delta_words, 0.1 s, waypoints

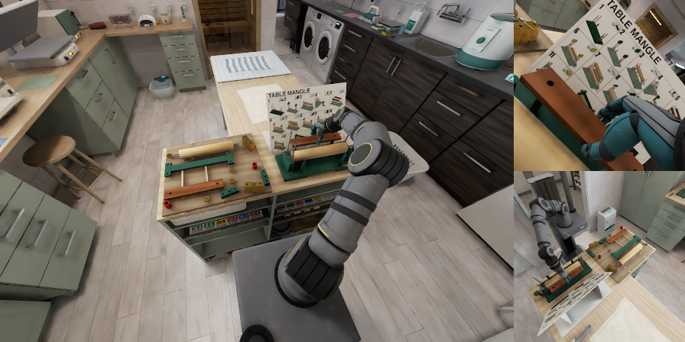R 282 569 642, 0 100 1, -22 -1 98, 41, tips 12 13 104, 18 66 105, 3 67 105. Base. Head -13 52. Camera 686, 0 79 62, 100 0 0

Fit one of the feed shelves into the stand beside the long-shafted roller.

R down 8 ccw 1 close 14t502522496i499487498m500492498 B500501500 E497499
